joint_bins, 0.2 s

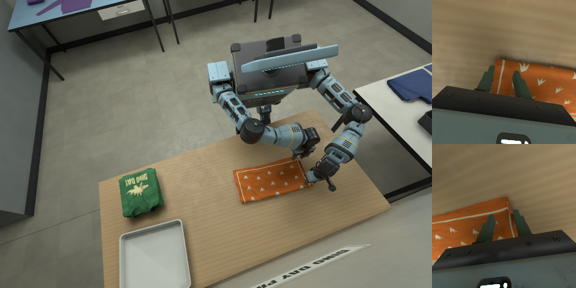R joints 116 -15 -105 74 -91 79 -94, 429 148 45, 7 -6 -100, -7 100 -6, 40. L joints 108 30 -91 80 -95 80 53, 582 167 42, 0 -6 -100, 6 -100 6, 40. Torso joints 394. Base. Camera 871 -316 1131, -49 0 -87, 13 99 -7

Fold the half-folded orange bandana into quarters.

123 126 126 122 128 126 124 92 124 129 127 130 125 124 129 92 128 128 128 128
